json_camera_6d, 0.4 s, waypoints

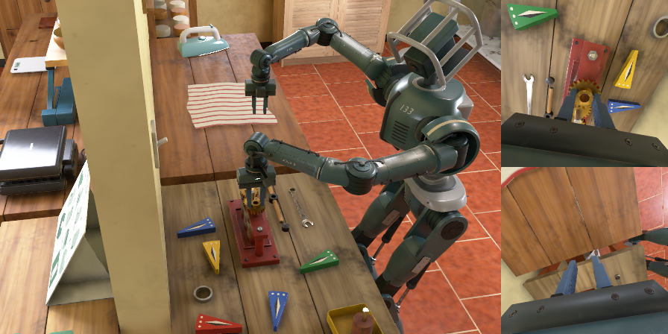R 34 -213 2099, -2 81 58, 100 -2 5, 28. L 16 108 1726, -1 82 58, -98 10 -16, 29. Base. Camera 1269, 1 -81 -58
{"right": {"position": [0.034, -0.213, 2.099], "rotation": [-0.053, -0.584, 0.810, 0.998, -0.018, 0.052], "gripper": 0.028}, "left": {"position": [0.016, 0.108, 1.726], "rotation": [0.186, 0.566, -0.803, -0.982, 0.100, -0.158], "gripper": 0.029}, "base": [0.000, 0.000, 0.000]}

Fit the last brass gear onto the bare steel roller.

{"right": {"position": [0.034, -0.213, 2.099], "rotation": [-0.052, -0.584, 0.810, 0.998, -0.017, 0.052], "gripper": 0.028}, "left": {"position": [0.016, 0.110, 1.728], "rotation": [0.186, 0.566, -0.803, -0.982, 0.098, -0.159], "gripper": 0.000}, "base": [0.000, 0.000, 0.000]}
